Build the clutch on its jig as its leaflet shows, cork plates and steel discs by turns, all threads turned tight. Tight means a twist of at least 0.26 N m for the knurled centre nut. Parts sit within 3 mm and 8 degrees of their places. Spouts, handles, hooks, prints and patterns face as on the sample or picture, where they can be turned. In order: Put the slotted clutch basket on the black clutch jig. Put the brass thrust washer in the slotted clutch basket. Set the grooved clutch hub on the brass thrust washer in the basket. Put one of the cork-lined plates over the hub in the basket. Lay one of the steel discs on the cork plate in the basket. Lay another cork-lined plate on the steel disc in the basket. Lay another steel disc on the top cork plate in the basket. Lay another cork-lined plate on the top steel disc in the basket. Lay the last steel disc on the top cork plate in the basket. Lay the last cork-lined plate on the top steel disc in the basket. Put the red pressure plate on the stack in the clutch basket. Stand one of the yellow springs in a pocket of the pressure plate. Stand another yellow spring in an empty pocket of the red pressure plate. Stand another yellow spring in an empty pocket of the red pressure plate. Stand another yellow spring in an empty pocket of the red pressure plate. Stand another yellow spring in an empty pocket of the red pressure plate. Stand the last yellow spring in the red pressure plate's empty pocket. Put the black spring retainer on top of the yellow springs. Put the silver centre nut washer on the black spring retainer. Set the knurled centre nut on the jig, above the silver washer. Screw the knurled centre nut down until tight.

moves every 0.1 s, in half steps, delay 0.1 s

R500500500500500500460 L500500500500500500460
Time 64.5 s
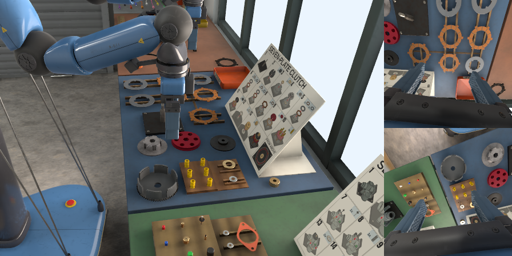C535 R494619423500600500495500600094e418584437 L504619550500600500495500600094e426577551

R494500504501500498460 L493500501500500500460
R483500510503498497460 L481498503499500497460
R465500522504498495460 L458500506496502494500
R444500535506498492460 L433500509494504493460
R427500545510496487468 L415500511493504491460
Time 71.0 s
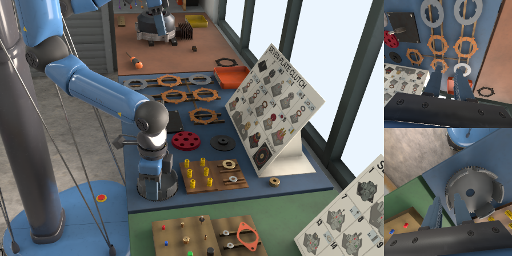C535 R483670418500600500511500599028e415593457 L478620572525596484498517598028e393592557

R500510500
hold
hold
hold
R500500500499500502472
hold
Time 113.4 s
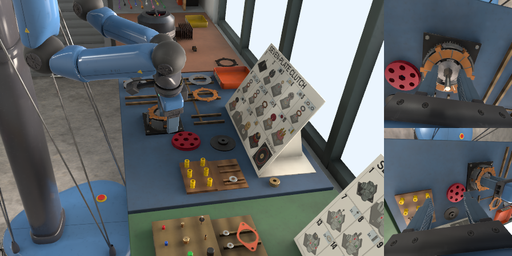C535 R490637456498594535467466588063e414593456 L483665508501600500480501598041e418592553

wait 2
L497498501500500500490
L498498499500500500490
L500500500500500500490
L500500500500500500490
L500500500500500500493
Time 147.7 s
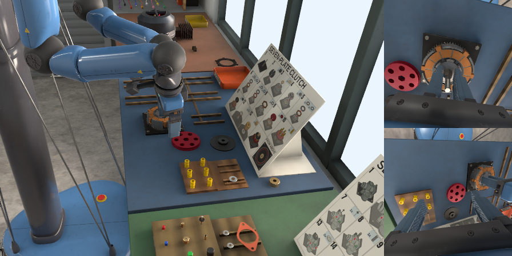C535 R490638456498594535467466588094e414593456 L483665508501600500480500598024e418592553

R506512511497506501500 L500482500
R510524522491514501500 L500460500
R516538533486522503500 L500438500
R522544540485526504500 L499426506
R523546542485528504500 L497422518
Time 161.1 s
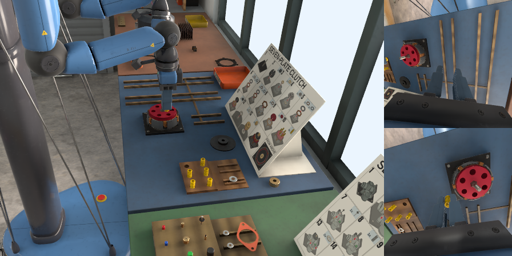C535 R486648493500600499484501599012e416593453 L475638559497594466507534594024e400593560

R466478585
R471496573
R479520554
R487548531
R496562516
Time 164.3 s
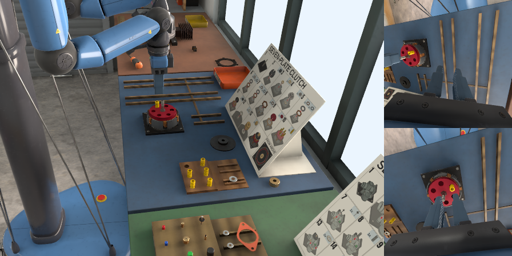C535 R480645510500600500484500599022e421593456 L475638559497594466507534594024e400593560

R546516424
R551528417
R552534413
R553536412
R553534412
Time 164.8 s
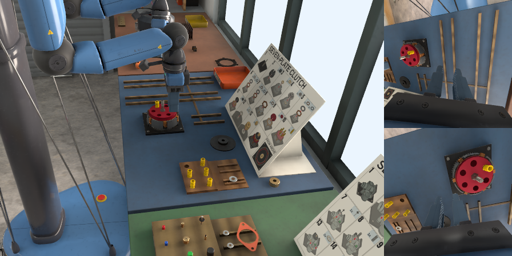C535 R493651488499600500484500599022e420593455 L475638559497594466507534594024e400593560

R552534413
R554534414
R553536412
R551534415
R548530423
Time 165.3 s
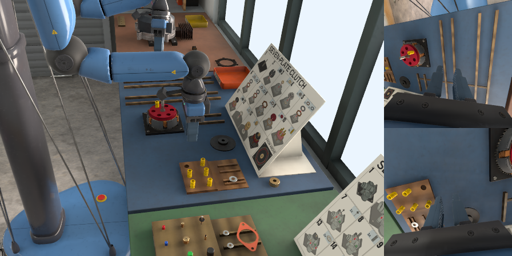C535 R508660464499600500484499599022e428592456 L475638559497594466507534594024e400593560

R538522440
R525514461
R513508479
hold
R499500497
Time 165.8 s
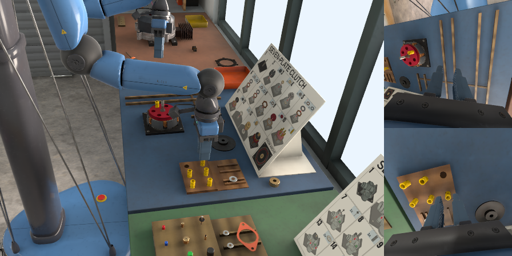C535 R516665452500600500484500599022e437591454 L475638559497594466507534594024e400593560

R498500499
hold
R500504500
R499510502
R501516503
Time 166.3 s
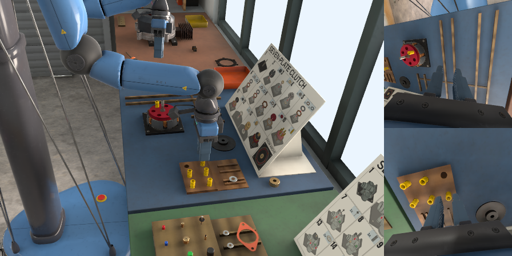C535 R515666452500600500484500599022e437591454 L475638559497594466507534594024e400593560

R502524501
R500524500
R500520500
R500512500
hold
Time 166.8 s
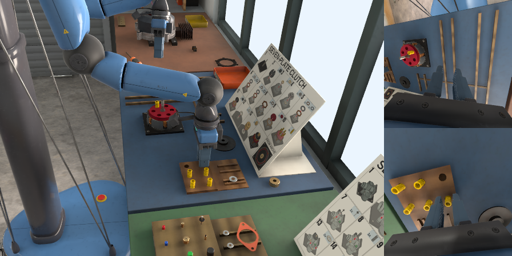C535 R515672452500600500484500599022e439591454 L475638559497594466507534594024e400593560

hold
hold
R500500500500500500478
hold
hold
hold
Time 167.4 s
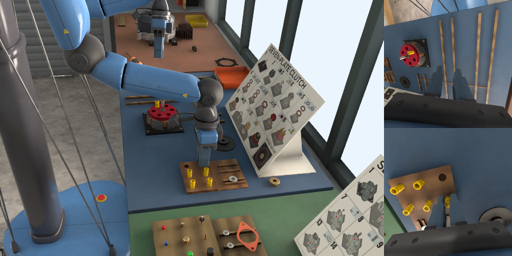C535 R516672452500600500484500599012e439591454 L475638559497594466507534594024e400593560

hold
hold
R499492502
R497482503
R491468516
R482452536
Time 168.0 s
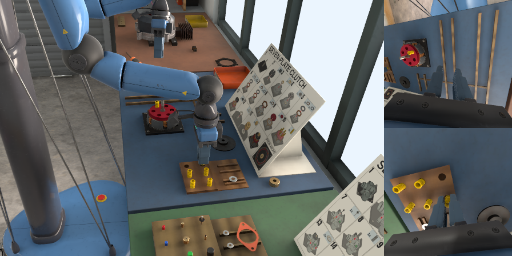C535 R515669453500600500484500599012e438591454 L475638559497594466507534594024e400593560

R472446555
R465446572
R460452583
R459458587
R458462589
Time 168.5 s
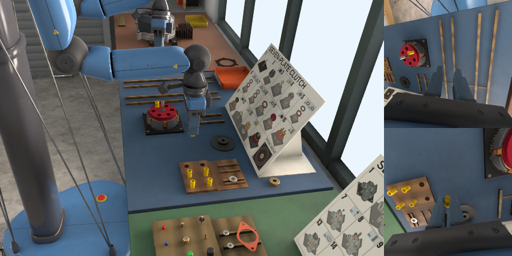C535 R506655471500600499484501599012e428592456 L475638559497594466507534594024e400593560

R460462589
R458464589
R457464590
R457468590
R460474589
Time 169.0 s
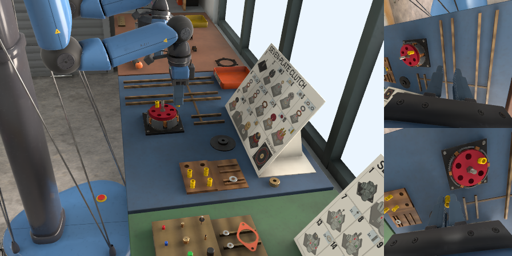C535 R494645496500600499484501599012e424593457 L475638559497594466507534594024e400593560

R463494582
R468520569
R477544549
R487562531
R493562517
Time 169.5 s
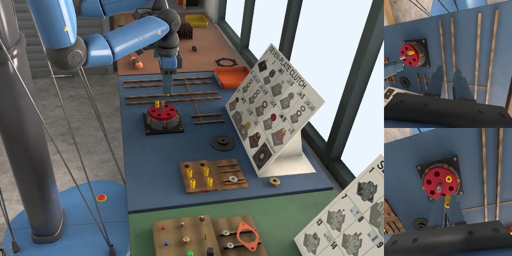C535 R485651514500600499484501599012e426592461 L475638559497594466507534594024e400593560

R498546506
R500526500
hold
hold
hold
R498506499
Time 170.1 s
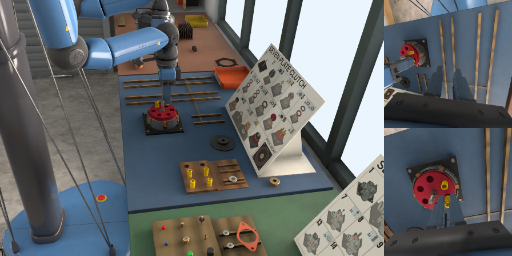C535 R485658515500600500484500599012e427592461 L475638559497594466507534594024e400593560

R498512499
R500514500
R500514500
hold
R500502500
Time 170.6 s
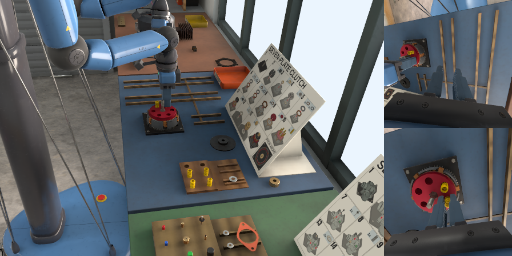C535 R485661515500600500484500599012e427592461 L475638559497594466507534594024e400593560

hold
hold
R500500500500500500510
hold
hold
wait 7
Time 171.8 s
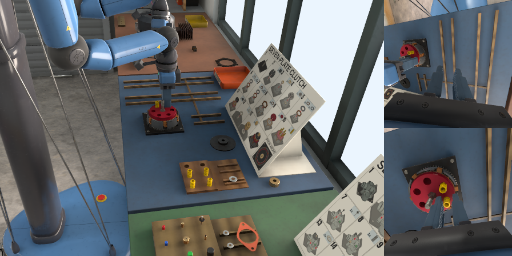C535 R485661516500600500484500599022e427592461 L475638560497594466507534594024e400593560

R500498496
R500488496
R500474496
R500450496
R501430494
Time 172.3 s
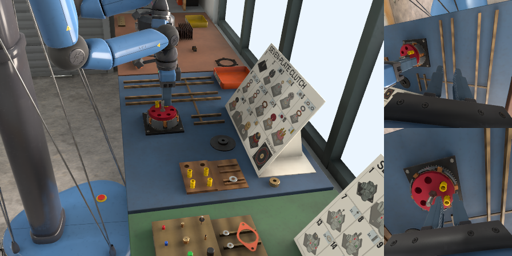C535 R485659515500600500485500599022e427592461 L475638559497594466507534594024e400593560

R503434484
R506448470500500500500
R513472449
R519496430
R523516416
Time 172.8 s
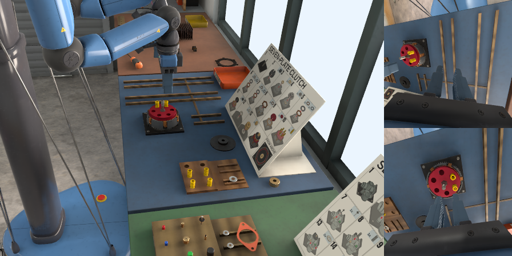C535 R487644508500600500484500599022e424593458 L475638559497594466507534594024e400593560

R526526409
R525530406
R525530406
R525532406
R526532404
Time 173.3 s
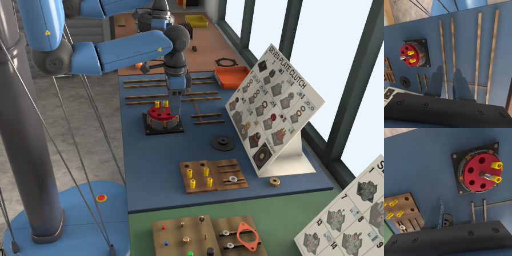C535 R494650483500600501484499599022e419593454 L475638559497594466507534594024e400593560

R526530404
R526530404
R527532405
R527532407
R523528414
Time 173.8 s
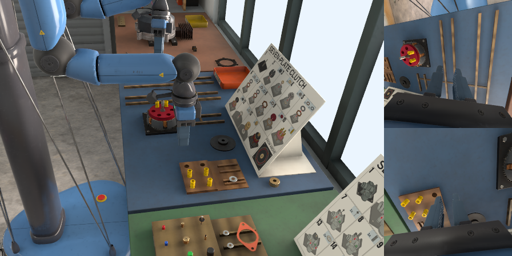C535 R501659457500600501484499599022e421593455 L475638559497594466507534594024e400593560

R521522426
R516516448
R509510469
R504504484
hold
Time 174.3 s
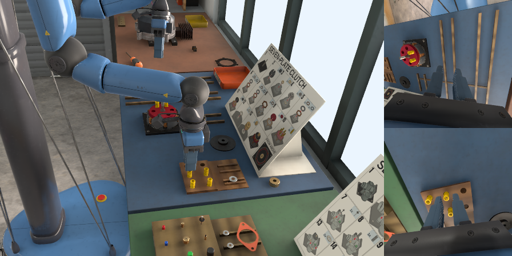C535 R506665440500600501484499599022e428592453 L475638559497594466507534594024e400593560

hold
hold
R499506502
R499514502
R502520501
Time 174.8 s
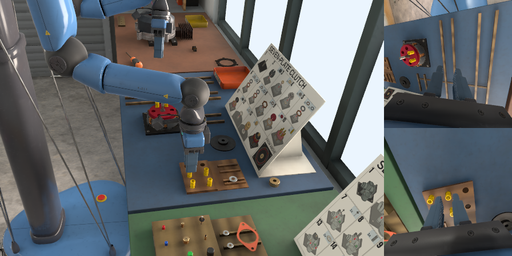C535 R506666439500600500484500599022e428592453 L475638559497594466507534594024e400593560

R502526501
R500522500
R498516499
R500508500
hold
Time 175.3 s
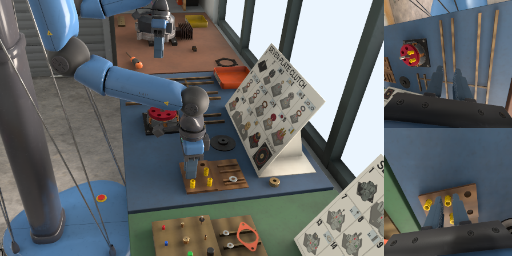C535 R506672440500600500484500599022e430592453 L475638559497594466507534594024e400593560

hold
hold
R500500500500500500478
hold
hold
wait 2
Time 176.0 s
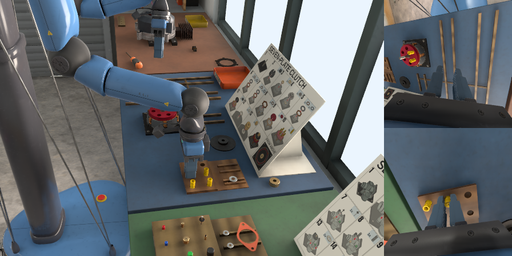C535 R506672440500600500484500599012e430592453 L475638559497594466507534594024e400593560

hold
R499492502
R497482503
R492472514
R483460534
R473458558
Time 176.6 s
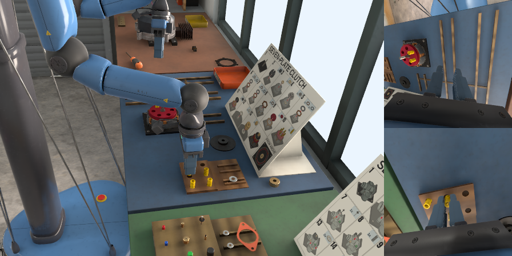C535 R505668441500600500484500599012e428592453 L475638559497594466507534594024e400593560

R465468576
R460480589
R458486593
R457490590
R457492590
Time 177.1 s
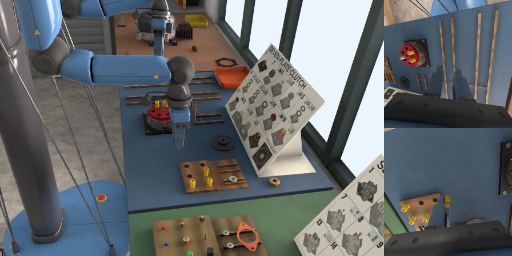C535 R494660464500600499484501599012e415593454 L475638559497594466507534594024e400593560

R458492593
R458492593
R458492593
R458492593
R461494588
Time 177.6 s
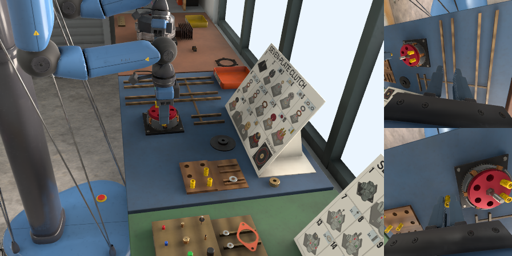C535 R484658487501600499484501599012e413592451 L475638559497594466507534594024e400593560

R464496578
R474500561
R484506539
R492508518
hold
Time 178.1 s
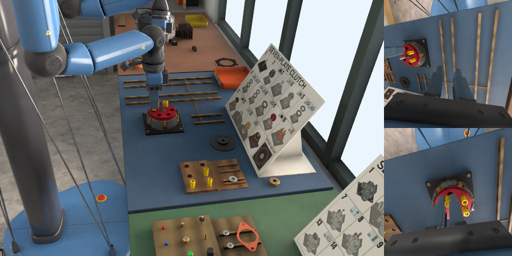C535 R475657505500600500484500599012e416593451 L475638559497594466507534594024e400593560

R499500502
hold
hold
R500506500
R500512500
R500514500
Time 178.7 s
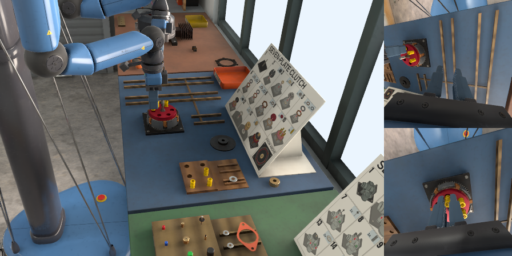C535 R475658506500600500484500599012e416593452 L475638559497594466507534594024e400593560

R500514500
hold
R500502500
hold
hold
R500500500500500500510
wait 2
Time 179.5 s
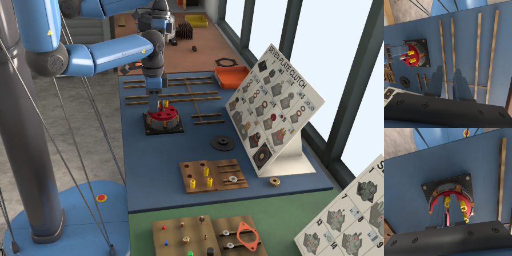C535 R475661506500600500484500599012e417593452 L475638559497594466507534594024e400593560

hold
hold
hold
R500492500
R500482500
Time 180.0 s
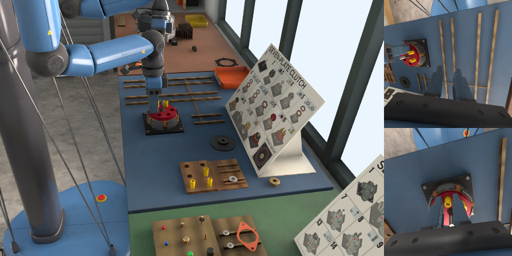C535 R475661506500600500484500599022e417593452 L475638559497594466507534594024e400593560

R502466494
R508446486
R516444472
R529456453
R540478437
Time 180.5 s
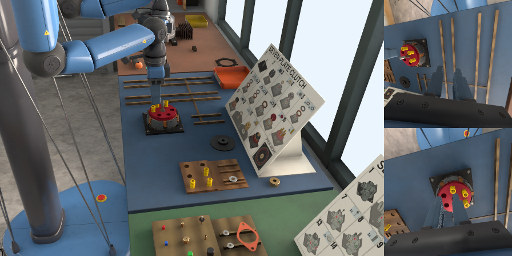C535 R478649501500600500484500599022e416593451 L475638559497594466507534594024e400593560

R549502425
R554518419
R555526417
R553528416
R555528417
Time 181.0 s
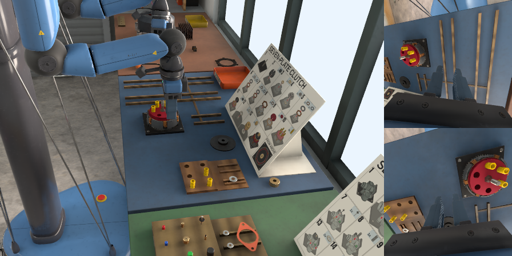C535 R492652480500600501484499599022e416593453 L475638559497594466507534594024e400593560

R556530415
R556530415
R555528417
R555528417
R552526420
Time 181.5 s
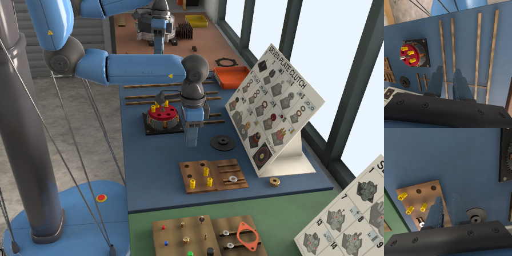C535 R507660457500600501484499599022e426593455 L475638559497594466507534594024e400593560

R548524429
R537518444
R525512463
R513506479
hold
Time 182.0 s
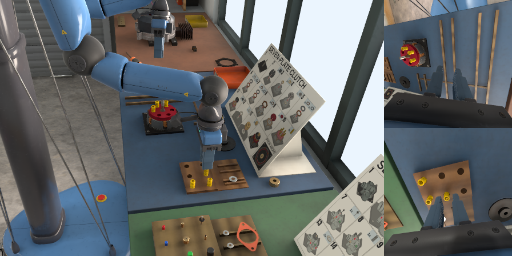C535 R518665442500600500484499599022e439591452 L475638559497594466507534594024e400593560

hold
hold
hold
R500506500
R499514502
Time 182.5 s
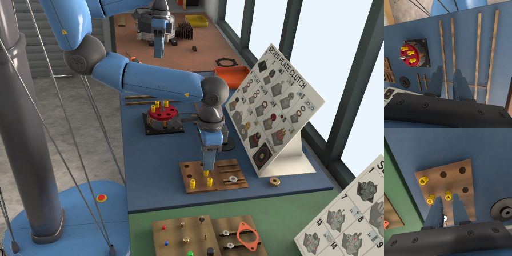C535 R518665442500600500484500599022e440590452 L475638559497594466507534594024e400593560

R499522502
R499526502
R500522500
R500516500
hold
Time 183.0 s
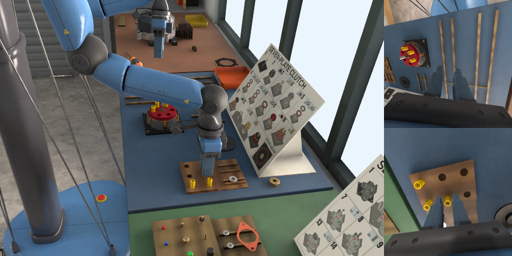C535 R517671442500600500484500599022e441590452 L475638559497594466507534594024e400593560

hold
hold
R500500500
R500500500500500500478
hold
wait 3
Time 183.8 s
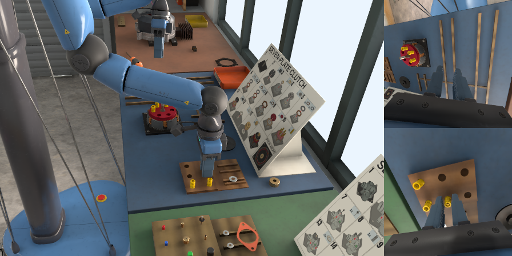C535 R518672442500600500484500599012e442590452 L475638559497594466507534594024e400593560

hold
R500498500
R500488500
R498474504
R494454515
R487440529
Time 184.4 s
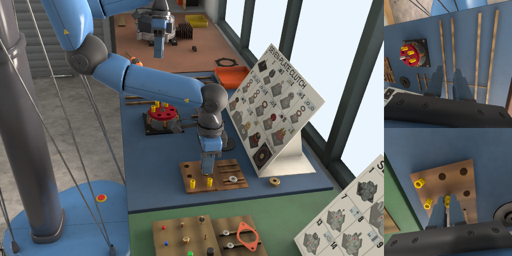C535 R518669442500600500484500599012e441590452 L475638559497594466507534594024e400593560

R477442553
R470452576
R464472589
R462488595
R460498598
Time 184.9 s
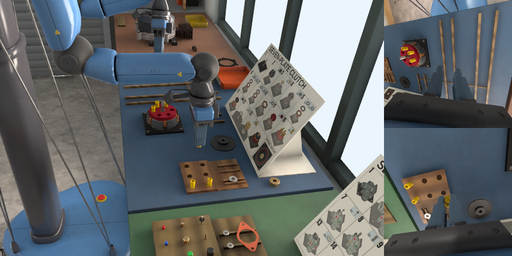C535 R511656458501600500484501599012e431592455 L475638559497594466507534594024e400593560

R460504598
R460506598
R461506596
R461508596
R461508596
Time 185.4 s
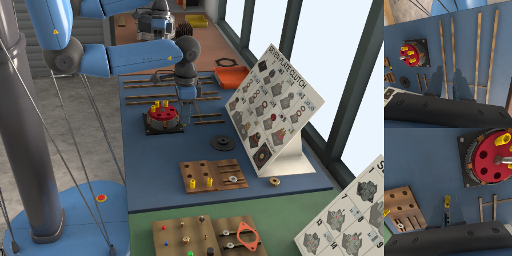C535 R500656485500600499484501599012e425593457 L475638559497594466507534594024e400593560

R464506589
R469504578
R478504556
R488502534
R496500516
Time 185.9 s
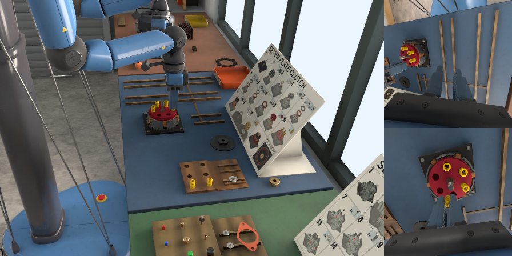C535 R490658508500600500484500599012e427592460 L475638559497594466507534594024e400593560

R498500506
hold
hold
R501506498
R501512498
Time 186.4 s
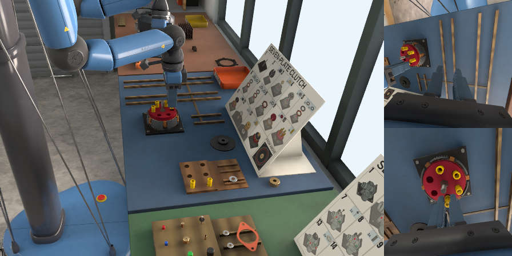C535 R490658509500600500484500599012e427592460 L475638559497594466507534594024e400593560

R500514500
R500514500
R500508500
hold
hold
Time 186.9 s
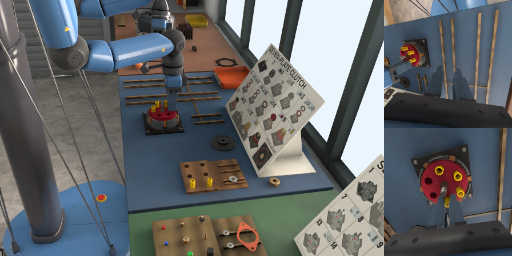C535 R490661509500600500484500599012e427592460 L475638559497594466507534594024e400593560

R500500500500500500510
hold
hold
hold
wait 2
R500492500
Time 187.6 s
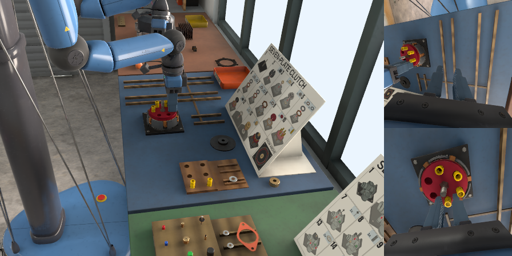C535 R490661509500600500484500599022e427592460 L475638559497594466507534594024e400593560

R500482500
R501464492
R503444482
R507442464
R512456440
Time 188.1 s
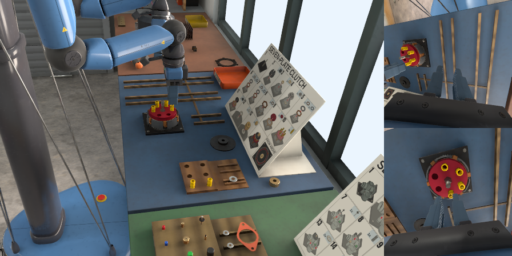C535 R491651506500600500484500599022e426592459 L475638559497594466507534594024e400593560

R517480420
R518506406
R522522398
R522526398
R522528398
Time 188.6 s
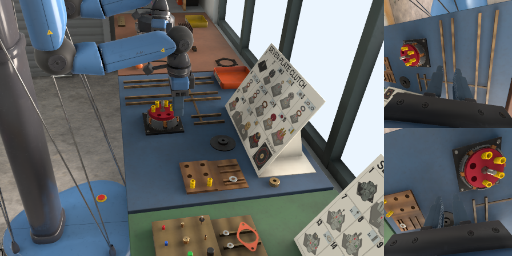C535 R496650482500600501484499599022e421593455 L475638559497594466507534594024e400593560

R522528398
R522528398
R523528399
R524528397
R522528396
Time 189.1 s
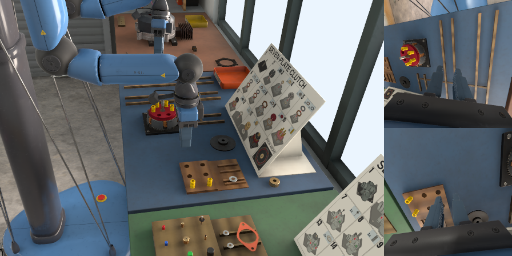C535 R502658454500600501484499599022e422593455 L475638559497594466507534594024e400593560

R522528403
R521524411
R515518428
R511512453
R507506475
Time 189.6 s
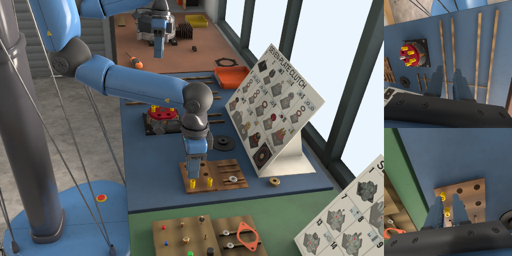C535 R508664431500600501484499599022e431592452 L475638559497594466507534594024e400593560

R502502490
hold
hold
hold
R500506500
